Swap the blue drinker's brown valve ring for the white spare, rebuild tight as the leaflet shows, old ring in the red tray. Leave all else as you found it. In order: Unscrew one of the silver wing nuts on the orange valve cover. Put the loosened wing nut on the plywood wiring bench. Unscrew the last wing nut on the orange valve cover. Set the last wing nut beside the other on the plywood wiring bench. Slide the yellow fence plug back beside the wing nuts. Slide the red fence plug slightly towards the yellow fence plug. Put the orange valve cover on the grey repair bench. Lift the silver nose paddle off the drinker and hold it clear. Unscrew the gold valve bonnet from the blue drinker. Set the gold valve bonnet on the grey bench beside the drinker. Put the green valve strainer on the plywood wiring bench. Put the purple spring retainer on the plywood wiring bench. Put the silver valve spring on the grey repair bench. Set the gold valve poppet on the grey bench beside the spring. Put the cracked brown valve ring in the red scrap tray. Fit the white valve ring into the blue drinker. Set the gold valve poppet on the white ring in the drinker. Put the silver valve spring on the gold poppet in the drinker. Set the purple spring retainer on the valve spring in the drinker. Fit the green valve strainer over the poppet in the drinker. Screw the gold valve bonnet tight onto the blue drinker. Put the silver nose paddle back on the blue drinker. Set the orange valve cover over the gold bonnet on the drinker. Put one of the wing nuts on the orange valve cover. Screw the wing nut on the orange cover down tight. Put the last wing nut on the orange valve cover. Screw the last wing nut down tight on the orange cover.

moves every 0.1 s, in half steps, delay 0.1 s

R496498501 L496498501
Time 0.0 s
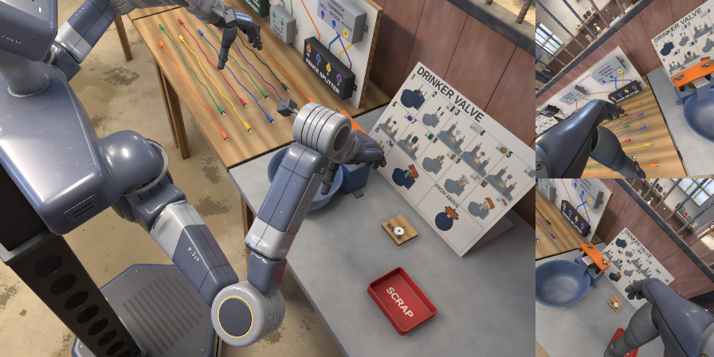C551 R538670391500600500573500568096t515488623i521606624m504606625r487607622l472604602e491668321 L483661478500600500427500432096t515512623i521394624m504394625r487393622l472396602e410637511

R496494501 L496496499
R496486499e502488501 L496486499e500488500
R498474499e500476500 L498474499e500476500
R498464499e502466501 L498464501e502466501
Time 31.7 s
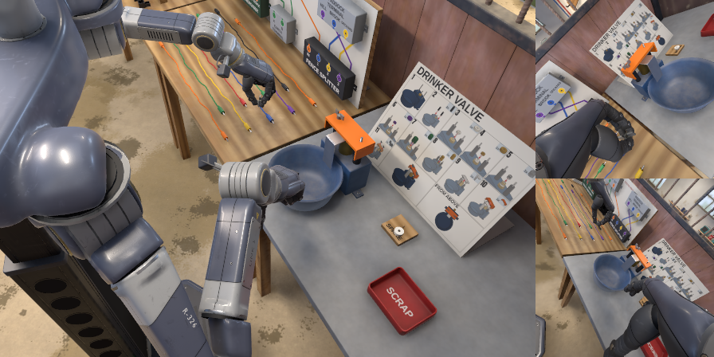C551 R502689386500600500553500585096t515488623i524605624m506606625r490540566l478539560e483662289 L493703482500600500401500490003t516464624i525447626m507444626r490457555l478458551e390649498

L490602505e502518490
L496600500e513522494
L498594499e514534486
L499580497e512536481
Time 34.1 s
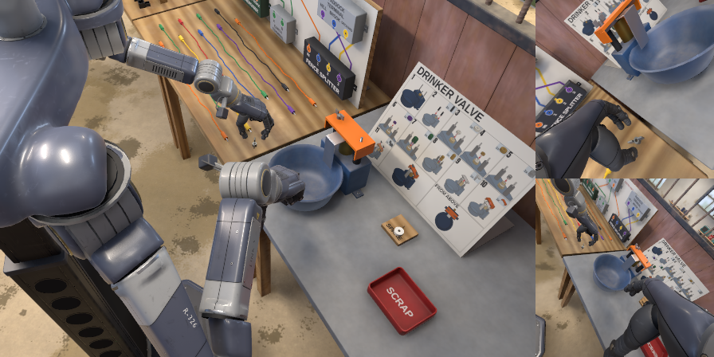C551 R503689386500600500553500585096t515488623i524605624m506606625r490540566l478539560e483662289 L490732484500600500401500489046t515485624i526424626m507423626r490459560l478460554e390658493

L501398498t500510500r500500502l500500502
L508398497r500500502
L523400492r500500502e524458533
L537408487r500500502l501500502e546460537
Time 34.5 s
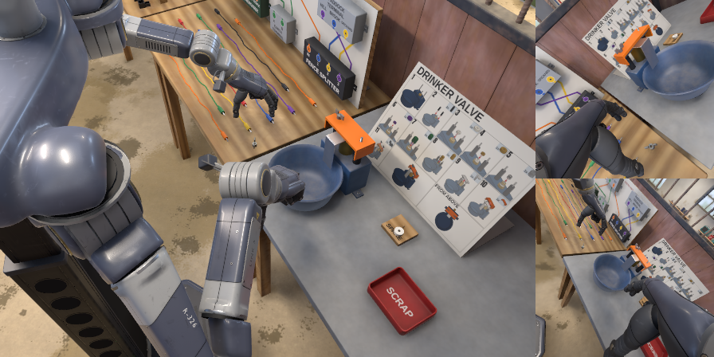C551 R503689386500600500553500585096t515488623i524605624m506606625r490540566l478539560e483662289 L491710484500600500401500490085t515504625i524404626m507404626r490459564l478460558e389648498

L559424482500508500500
L576440476500516500500r500501501
L588462472500518500500
L595478471500518500500e607484518
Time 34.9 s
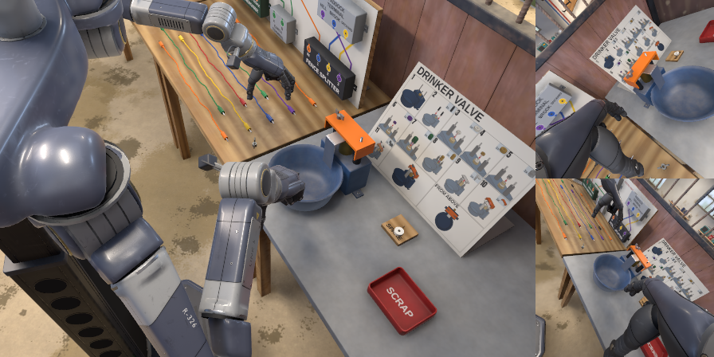C551 R503689386500600500553500585096t515488623i524605624m506606625r490540566l478539560e483662289 L503693480500600500400500496085t515503625i524403626m507404626r490459566l479461559e403640506

L598488469501516498500e607488507
L597494471501516498500e605494496
L595496471501516498500e601494488
L596496469501516498500e598494480
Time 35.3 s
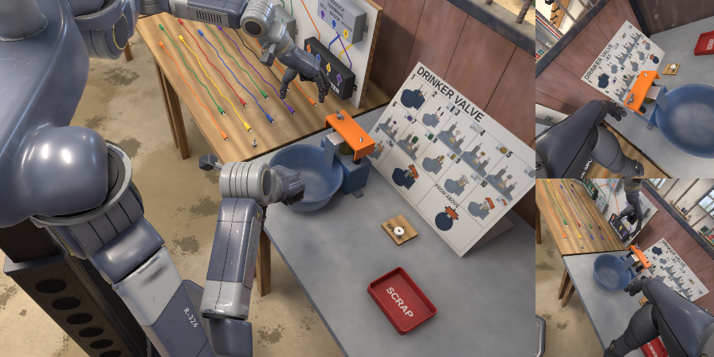C551 R503689386500600500553500585096t515488623i524605624m506606625r490540566l478539560e483662289 L525690474499600500400499509085t515503625i524403626m507404626r490460566l479461559e427637508

L598496469501516498500e599492472
L595496471501514498500
L591496471501514498500
L583498474501514498500
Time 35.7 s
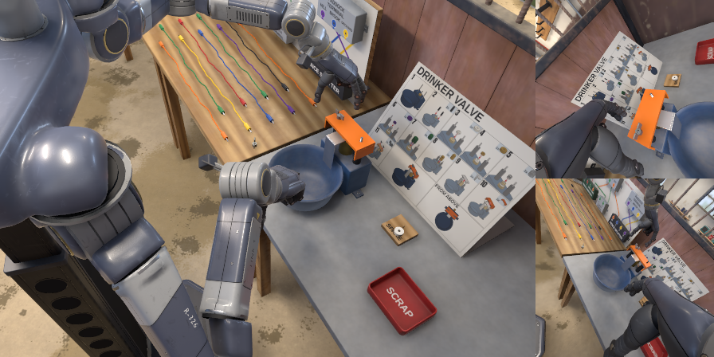C551 R503689386500600500553500585096t515488623i524605624m506606625r490540566l478539560e483662289 L547689468499600500402499521085t515503625i524403626m507404626r490460566l479460559e449636502

L563506482501510498500
L539516487501506498500
L517522494
L503522499
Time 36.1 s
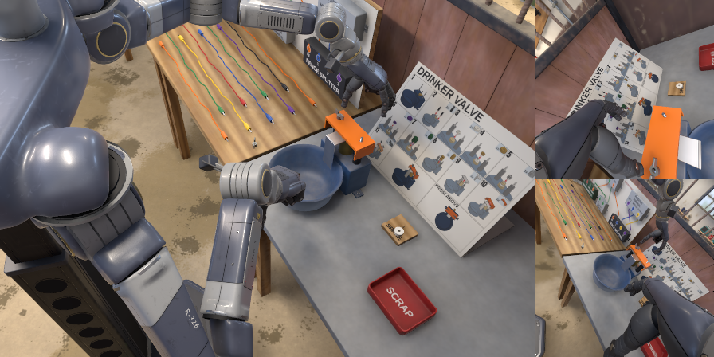C551 R503689386500600500553500585096t515488623i524605624m506606625r490540566l478539560e483662289 L562691463499600500404499529085t515503625i524403626m507404626r490460566l479460559e462637494

L497522501500500500500e504504495
L496522500
L492512505
L486504509
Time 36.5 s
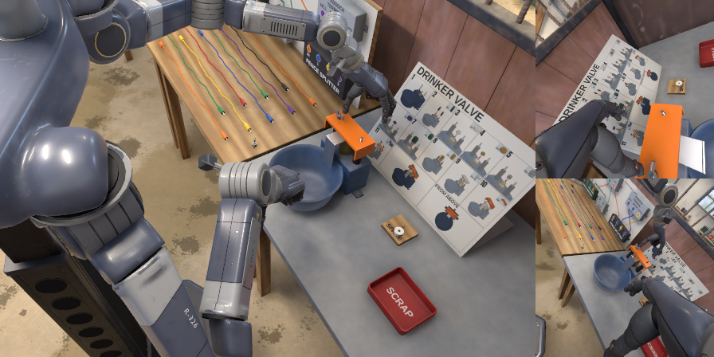C551 R503689386500600500553500585096t515488623i524605624m506606625r490540566l478539560e483662289 L562696463500600500404500529085t515503625i524403626m507404626r490460566l479460559e463638493

L484498509
L485498505
L486498503
L489498500
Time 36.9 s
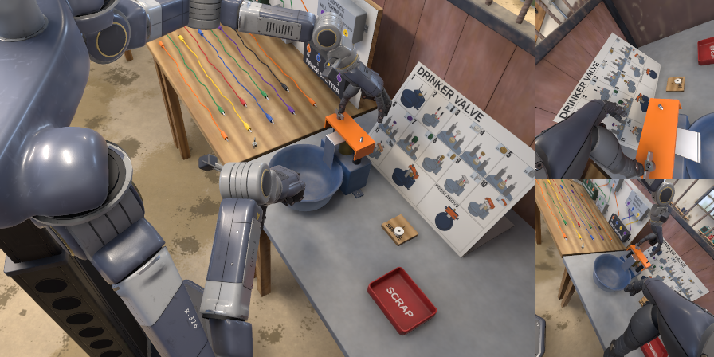C551 R503689386500600500553500585096t515488623i524605624m506606625r490540566l478539560e483662289 L560697465500600500404500529085t515503625i524403626m507404626r490460566l479460559e460639494

L491498501
L490498498
hold
Lt501503499
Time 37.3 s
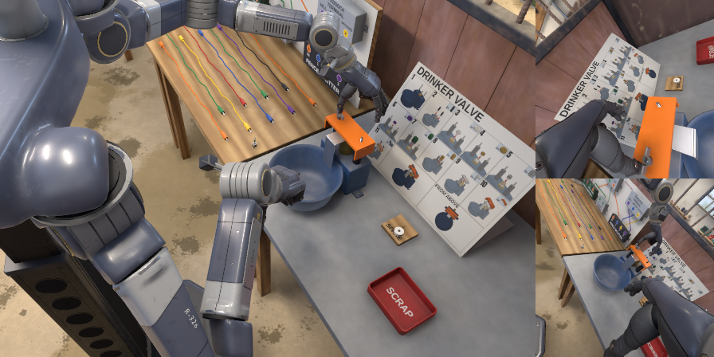C551 R503689386500600500553500585096t515488623i524605624m506606625r490540566l478539560e483662289 L558697465500600500404500529082t514501625i524403626m507404626r490460566l479460559e459639495

Lt501504499
Lt501505499
Lt502506499
L494500500t502507499
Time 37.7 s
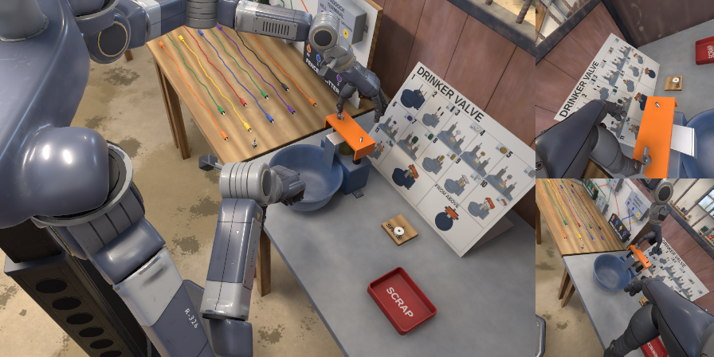C551 R503689386500600500553500585096t515488623i524605624m506606625r490540566l478539560e483662289 L558697465500600500404500529081t514500625i524403626m507404626r490460566l479460559e459639495

L490500498
L488498498t502507499
L489498496
L491498495t503506499
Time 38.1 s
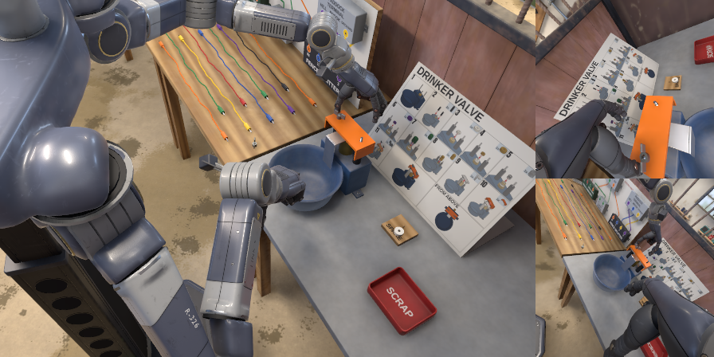C551 R503689386500600500553500585096t515488623i524605624m506606625r490540566l478539560e483662289 L557697465500600500404500529084t514503624i524403626m507404626r490460566l479460559e458639496

L492498493
L492498493
L492498493t504503499
L493498491
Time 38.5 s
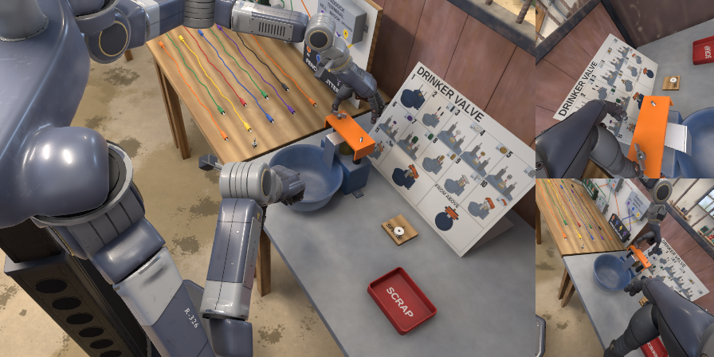C551 R503689386500600500553500585096t515488623i524605624m506606625r490540566l478539560e483662289 L556697464500600500404500529087t514506624i524403626m507404626r490460566l479460559e457640496

L494498489
L494496489t503501500
L496496488t503500500
L498498484
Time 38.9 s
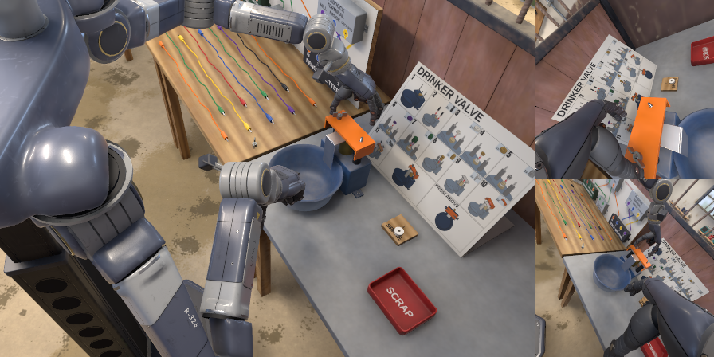C551 R503689386500600500553500585096t515488623i524605624m506606625r490540566l478539560e483662289 L555697463500600500404500529088t515506623i524403626m507404626r490460566l479460559e457640497

L501498481t504499501
L504498480t504498501
L507498481t504497501
L510498485t504495501
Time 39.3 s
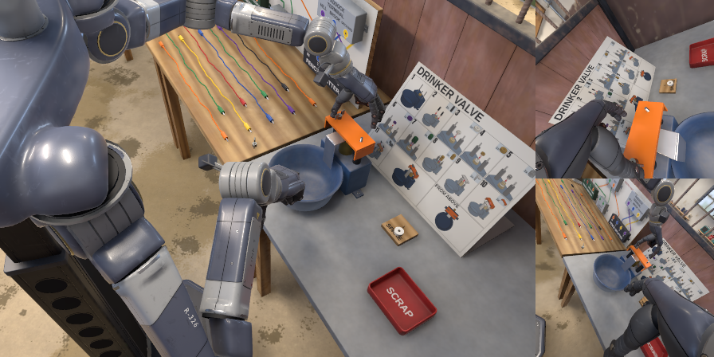C551 R503689386500600500553500585096t515488623i524605624m506606625r490540566l478539560e483662289 L555697459499600500404499529089t515508623i524403626m507404626r490460566l479460559e458640496

L513496488
L514496491t503493502
L517496496
L517496500t501492502e514494491
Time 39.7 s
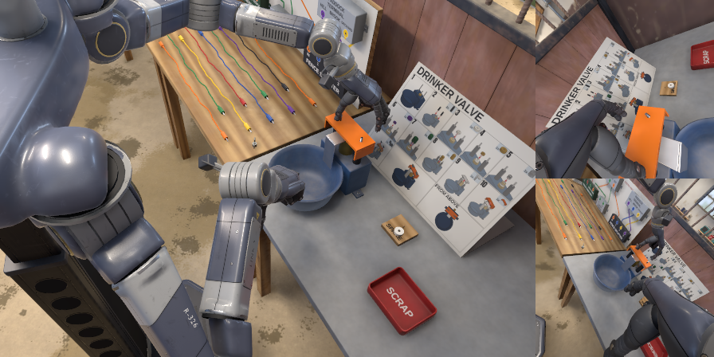C551 R503689386500600500553500585096t515488623i524605624m506606625r490540566l478539560e483662289 L558697457499600500404499529088t518507624i524403626m507404626r490460566l479460559e461640494

L516498504t499492501e512494492
L513498510e509496493
L510498513t497495500
L507498516t496497500
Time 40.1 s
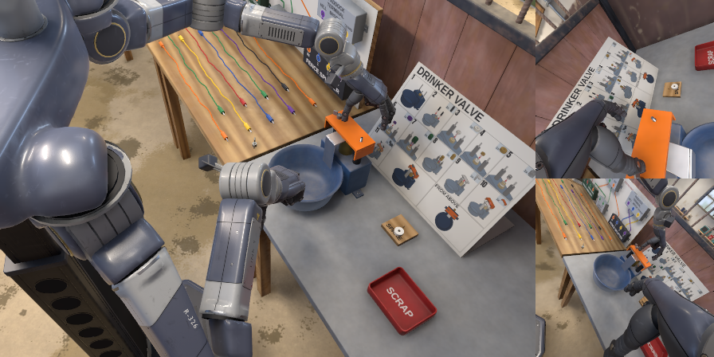C551 R503689386500600500553500585096t515488623i524605624m506606625r490540566l478539560e483662289 L562697458499600500404499529082t520501625i524403626m507404626r490460566l479460559e463639492

L502498518t494499500
L497498518t494500500
L493500519t493501500
L489500517t493502499
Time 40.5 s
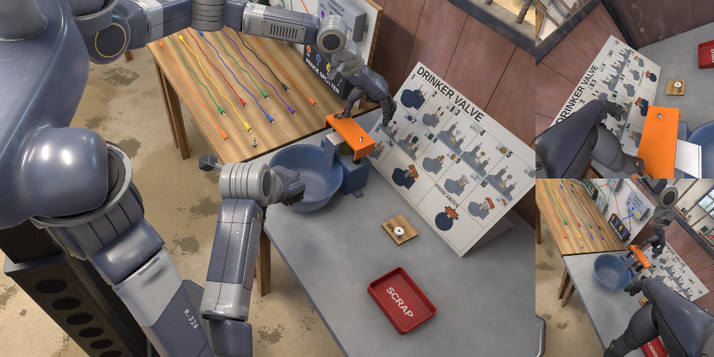C551 R503689386500600500553500585096t515488623i524605624m506606625r490540566l478539560e483662289 L562696462500600500404500529080t518499625i524403626m507404626r490460566l479460559e463639492

L485498516t493504499
L484498513t495505499
L483498511t496507499
L480500503
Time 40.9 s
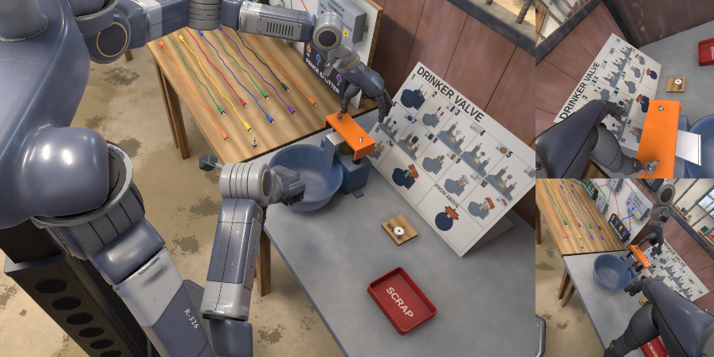C551 R503689386500600500553500585096t515488623i524605624m506606625r490540566l478539560e483662289 L560696465500600500404500528079t513498625i524403626m507404626r490460566l479460559e461639494

L478500500t499508498
L481498495t500507498
L484498492t502507499
L485498488t503506499
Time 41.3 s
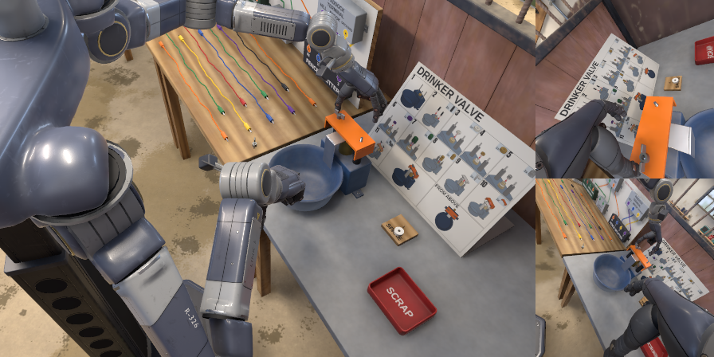C551 R503689386500600500553500585096t515488623i524605624m506606625r490540566l478539560e483662289 L556696465500600500404500529085t510503624i524403626m507404626r490460566l479460559e457640496

L487498484t504505499
L492498482t505503500e503498499
L496498483t506502500e505494498
L497498486t507501500e505496498
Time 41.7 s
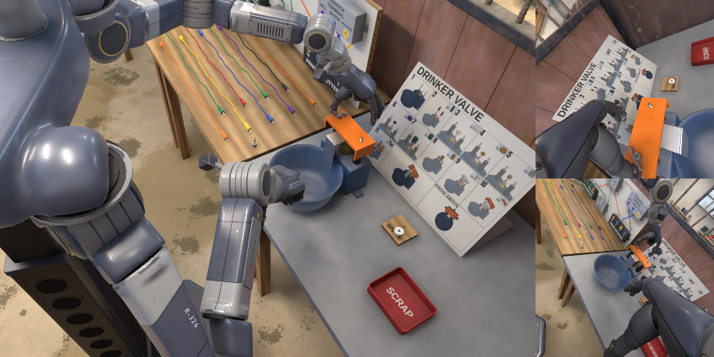C551 R503689386500600500553500585096t515488623i524605624m506606625r490540566l478539560e483662289 L555696462500600500404500529088t511507623i524403626m507404626r490460566l479460559e457640496

Lt507499500e503500497
hold
Lt506498501
Lt505498501
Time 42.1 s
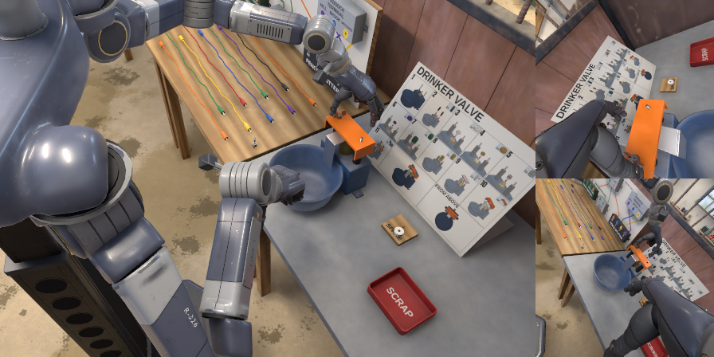C551 R503689386500600500553500585096t515488623i524605624m506606625r490540566l478539560e483662289 L555697461499600500404499529088t515506623i524403626m507404626r490460566l479460559e457639496

L500498494t505497501
L503498486t504496501
L505498483
L509498482t503496501
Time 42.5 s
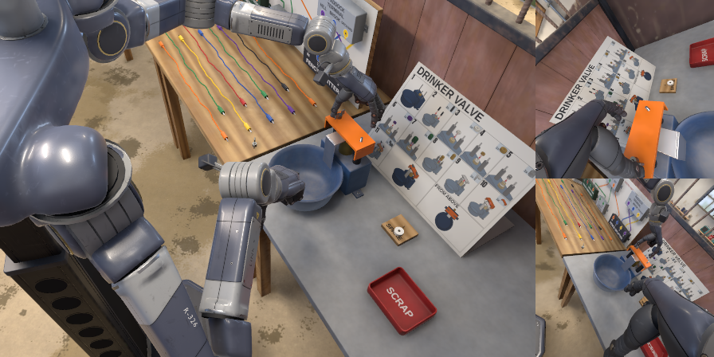C551 R503689386500600500553500585096t515488623i524605624m506606625r490540566l478539560e483662289 L555697460499600500404499529087t516506624i524403626m507404626r490460566l479460559e458639496

L512496485t503495501
L514496486t503494501
L516496491t502493501
L518496498t500493501
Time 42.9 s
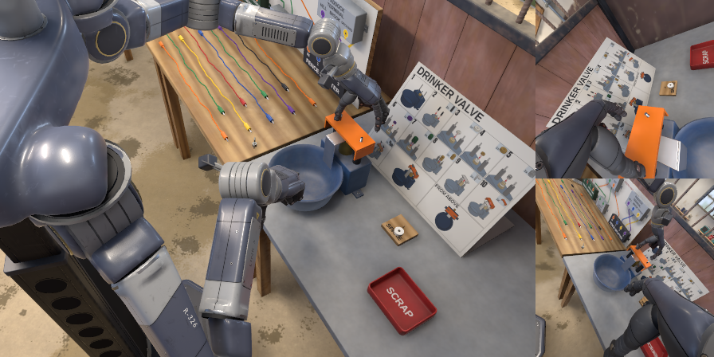C551 R503689386500600500553500585096t515488623i524605624m506606625r490540566l478539560e483662289 L558697457499600500404499529087t518506624i524403626m507404626r490460566l479460559e460639494

L516496502
L512498507t498494501
L511498511t497495501
L508498514t496496501
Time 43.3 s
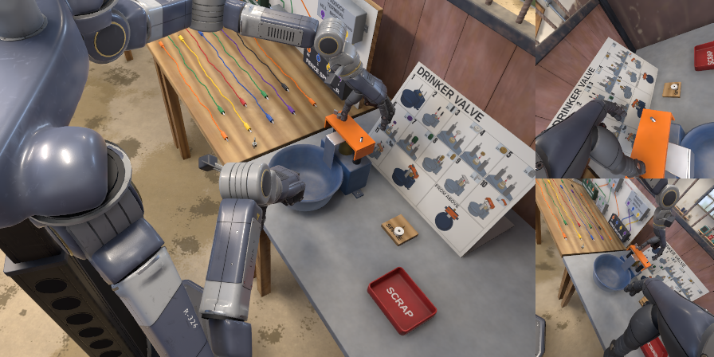C551 R503689386500600500553500585096t515488623i524605624m506606625r490540566l478539560e483662289 L561696458499600500404499529083t519502625i524403626m507404626r490460566l479460559e463639492

L504498517t495497501
L500498517t494498500
L496500520t494499500e496496505
L492500521t493501499
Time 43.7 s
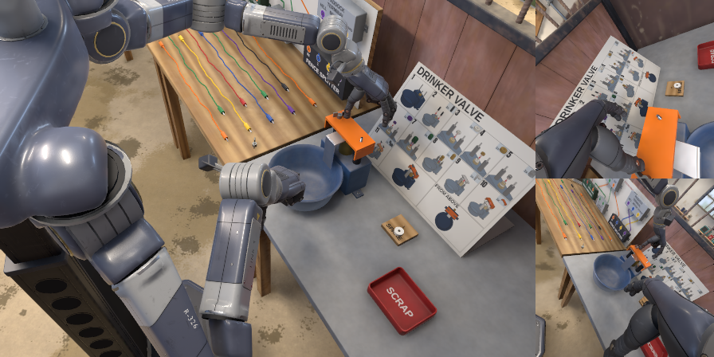C551 R503689386500600500553500585096t515488623i524605624m506606625r490540566l478539560e483662289 L562696461500600500404500529080t519499626i524403626m507404626r490460566l479460559e463639492

L488498519t493503499
L486500514t493504499
L483500511t495506499
L480500507t496506499
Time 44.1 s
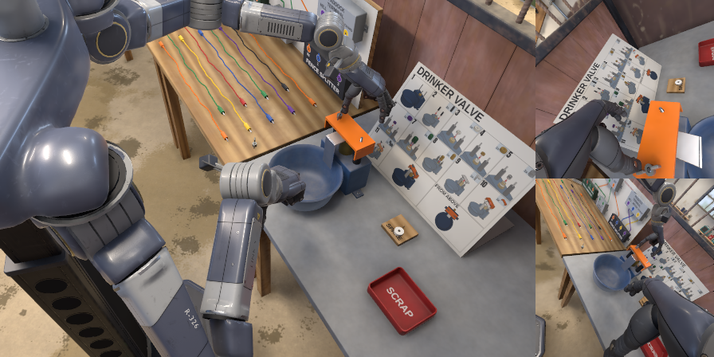C551 R503689386500600500553500585096t515488623i524605624m506606625r490540566l478539560e483662289 L561696464500600500404500528079t513498625i524403626m507404626r490460566l479460559e461639494

L480498503t498507498
L479498498t500508498
L481498493t502506499
L483500489t503506499
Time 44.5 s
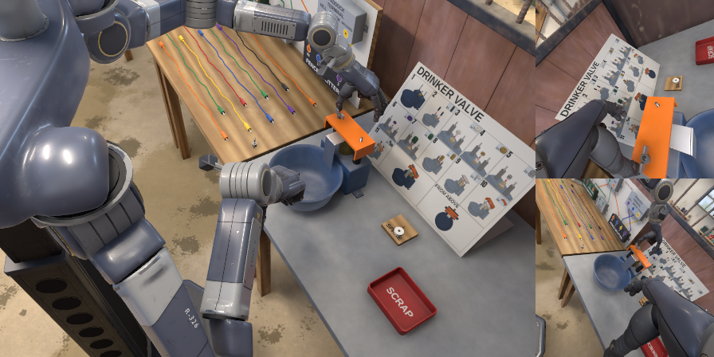C551 R503689386500600500553500585096t515488623i524605624m506606625r490540566l478539560e483662289 L557696465500600500404500529083t510502624i524403626m507404626r490460566l479460559e458639496

L486498486t504505499
L489498483t505504499
L494498483t506504500
L497498480t506503500
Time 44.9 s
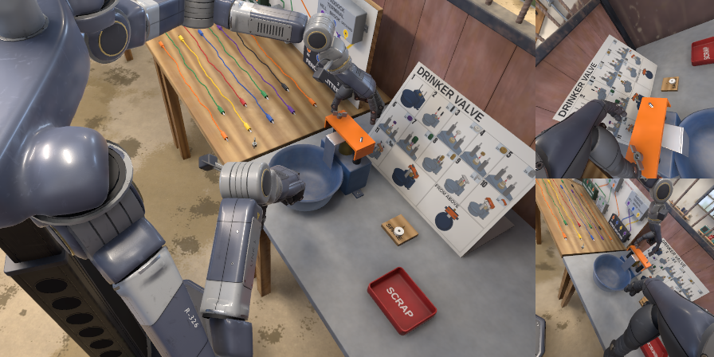C551 R503689386500600500553500585096t515488623i524605624m506606625r490540566l478539560e483662289 L555696463500600500404500529086t511505623i524403626m507404626r490460566l479460559e457640497

L502498479t507501500
L504498478
L508496480t507498501
L513496484t506497501e514494491
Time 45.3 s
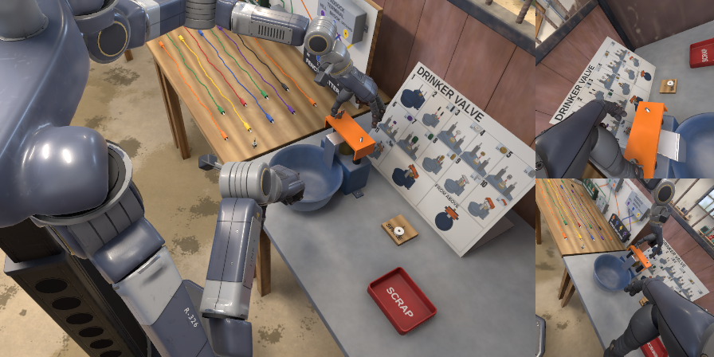C551 R503689386500600500553500585096t515488623i524605624m506606625r490540566l478539560e483662289 L556696459499600500404499529089t514508623i524403626m507404626r490460566l479460559e458640496

L515496489t505496502e517492489
L516498491t503493502e515496489
L517498496t502492502e515498489
L517496500t500491502
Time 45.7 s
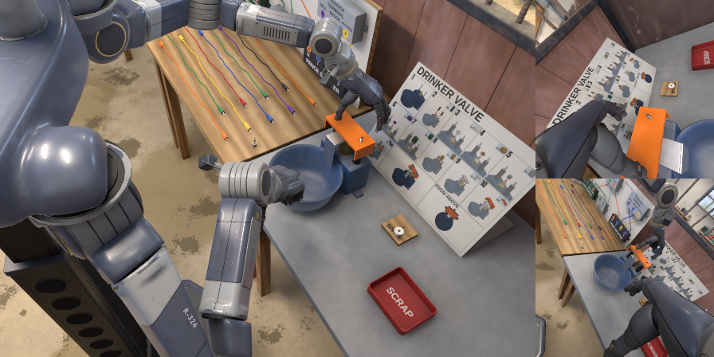C551 R502689386500600500553500585096t515488623i524605624m506606625r490540566l478539560e483662289 L559696457499600500404499529089t519508624i524403626m507404626r490460566l479460559e461639494

L514496508t498492501
L511498511t497493501
L508498514t495494500
L504498517
